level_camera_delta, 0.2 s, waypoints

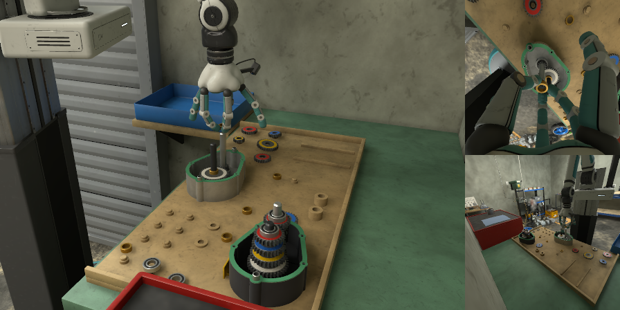R -23 365 933, 2 100 1, -32 1 -95, 17, tips 0 -17 147, 90 -29 145, 10 13 147, -10 14 146, -90 -29 145. Base. Camera 527, 0 43 90, 100 0 0

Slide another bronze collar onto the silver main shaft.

R500512501500500500487t500507497i499500501m496494497r504497498l500500499 B500500500
